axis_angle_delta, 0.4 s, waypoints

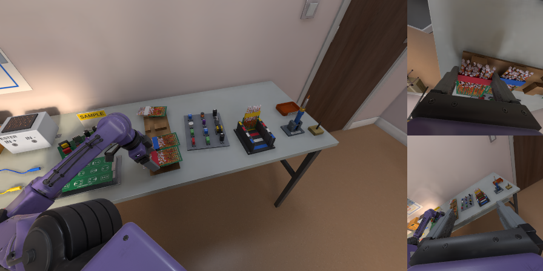R 384 -205 446, 65 68 -35, 61 -74 -30, 94. L 341 441 54, 30 -18 -94, 56 83 2, 73. Base. Head 35 46. Camera 116 47 610, 57 40 -72, 57 -82 0

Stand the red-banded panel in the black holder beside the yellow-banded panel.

right position: 0.0 0.0 0.0
left position: 6.3 -3.4 6.7; rotation: 0.76 0.15 -0.63 19.8; gripper: 6.8
base: 0.0 0.0 0.0
head: -0.1 0.0
